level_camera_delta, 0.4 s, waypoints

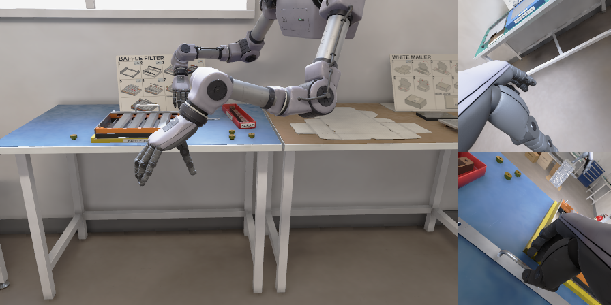R -191 385 1652, 0 100 0, 15 0 -99, 22, tips 15 28 124, 22 65 125, 5 65 125, -12 66 122, -32 66 109. L -139 340 790, 0 100 0, 95 0 31, 96, tips 15 12 123, 26 -105 124, 5 -106 125, -16 -106 122, -40 -102 103. Base. Camera 1225, 0 34 94, 100 -1 0

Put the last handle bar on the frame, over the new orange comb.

R500529500499501501501t500501500i500500500m500500500r500500500l500500500 L500500500 B500500500
